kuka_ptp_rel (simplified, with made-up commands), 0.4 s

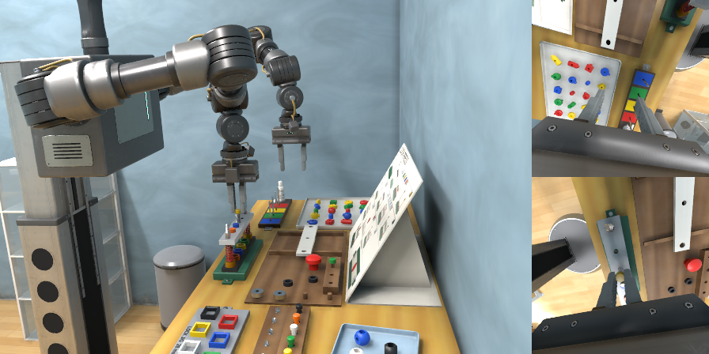R joints 101 -4 -110 113 -67 3 -64, 383 6 135, 0 0 -100, 100 0 0, 14. L joints 112 37 -121 112 -67 9 -108, 493 278 181, 1 0 -100, -100 0 -1, 54. Torso joints 727. Base. Camera 687 -1191 502, -18 96 -23, 98 17 -6

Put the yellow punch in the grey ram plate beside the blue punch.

R: PTP_REL {A1 -2.79, A2 -0.61, A3 -2.00, A4 -1.60, A5 0.74, A6 -2.62, A7 -1.19}
R: GRIP(0.0)
